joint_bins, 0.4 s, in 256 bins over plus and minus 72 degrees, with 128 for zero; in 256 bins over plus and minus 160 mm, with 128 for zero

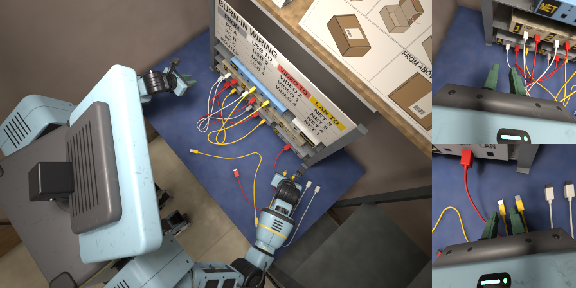R joints 44 39 -37 84 48 -63 2, 570 -311 41, 46 18 -87, 37 -93 0, 26. L joints 32 28 -22 122 14 -87 32, 514 243 186, 72 0 -70, -1 -100 -1, 24. Torso joints 501. Base. Camera 222 -250 1166, 19 21 -96, 76 -65 0

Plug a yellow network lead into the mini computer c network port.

131 123 125 119 127 127 125 60 128 128 128 128 128 128 128 55 128 128 128 128
